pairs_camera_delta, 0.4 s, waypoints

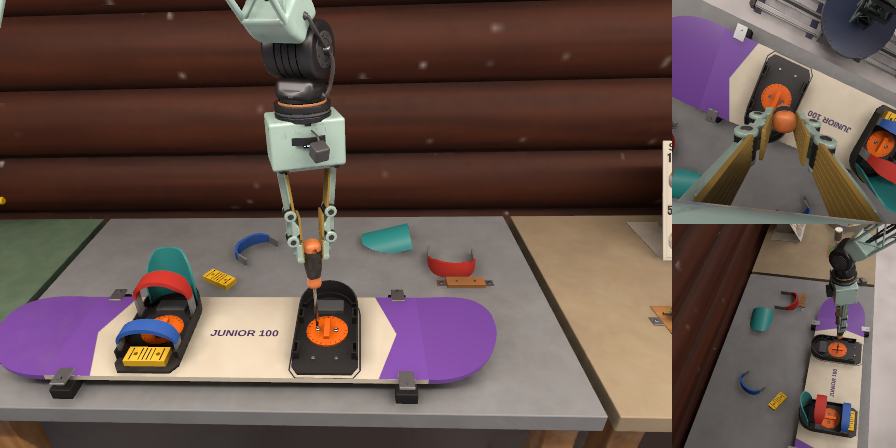R -44 40 858, 3 89 46, -97 13 -19, 32. Camera 717, -3 -86 -51

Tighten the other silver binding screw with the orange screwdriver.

position x=-2 y=+0 z=-2 rotation rx=-1.2 ry=-35.2 rz=-20.9 grip=-15
